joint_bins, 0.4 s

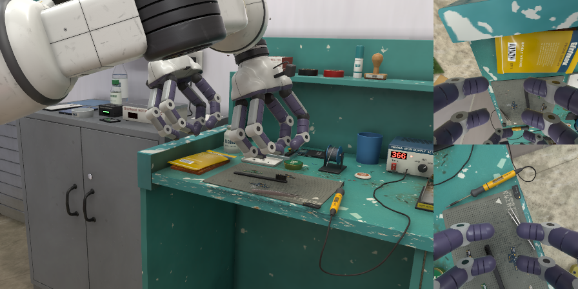R joints 114 31 -103 85 -91 100 37, 823 -346 90, 15 -35 -93, -97 -25 -6, 32, tips 29 -29 211, 29 29 211, -29 29 211, -29 -29 211. L joints 120 15 -104 94 -67 56 98, 693 -130 111, 17 -41 -90, 92 38 0, 54, tips 29 40 217, 29 -39 217, -29 -40 217, -29 40 217. Torso joints 368. Camera 240 -1140 354, 45 86 -24, 89 -46 2

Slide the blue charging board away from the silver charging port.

125 124 125 137 122 128 113 41 128 128 128 128 128 128 128 128 128 128 128 128 128 128 128 128 128 128 128 68 128 128 128 128 128 128 128 128 128 128 128 128 128
